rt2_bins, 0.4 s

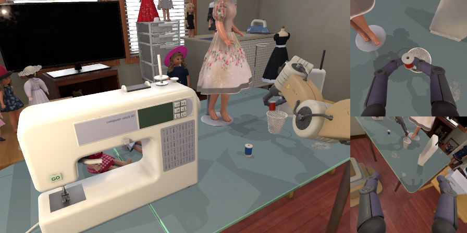R 294 -442 1136, 58 57 -58, 80 -55 25, 126, tips 0 -74 146, 0 74 147. L 625 -5 941, 60 -28 -75, -43 -90 0, 12, tips 0 14 146, 0 -14 147. Camera -41 716 1299, 84 -36 -40, -41 -91 -4

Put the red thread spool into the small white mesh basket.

0 128 128 128 128 128 128 0 128 128 128 128 128 128 123 112 128 130 130 123 255 128 128 128 128 128 128
